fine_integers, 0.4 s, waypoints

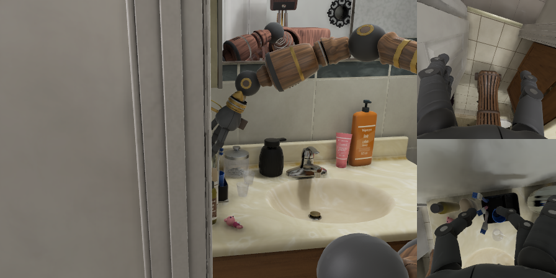R 546 -777 179, 45 -13 -88, -23 -97 2, 36, tips 0 -28 145, 23 103 129, 0 26 146, -23 103 129. L 680 81 114, 0 0 -100, 0 -100 0, 126, tips 0 76 145, 23 -74 147, 0 -74 147, -23 -74 147. Camera 896 323 568, -28 -91 -29, -95 30 -1
54590,-77705,17885,29531,-3408,7356,3571,0,-2761,14471,2303,10260,12924,0,2580,14631,-2303,10260,12924,67995,8090,11363,-31413,6,6,12610,0,7576,14485,2303,-7410,14652,0,-7410,14652,-2303,-7410,14652

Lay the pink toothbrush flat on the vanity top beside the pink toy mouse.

54346,-78640,15679,29524,-3406,7372,3607,0,-2772,14466,2303,10209,12867,0,2632,14647,-2303,10209,12867,67947,8112,11409,-31414,9,2,12610,0,7576,14485,2303,-7410,14652,0,-7410,14652,-2303,-7410,14652
